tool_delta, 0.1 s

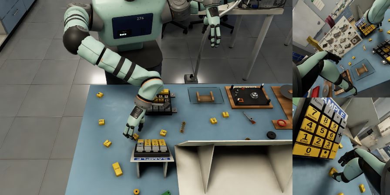R -43 735 516, -2 100 -2, -66 -3 -75, 31, tips 12 17 104, 18 62 105, 3 61 105. L 242 509 806, 0 100 0, -24 0 97, 81, tips 13 10 103, 18 -89 104, 3 -90 105. Base. Camera 1575, 0 72 69, 100 0 0

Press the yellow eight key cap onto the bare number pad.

R500500501500500500501t500500500i500499500m500500500 L500500500500500500500 B500500500
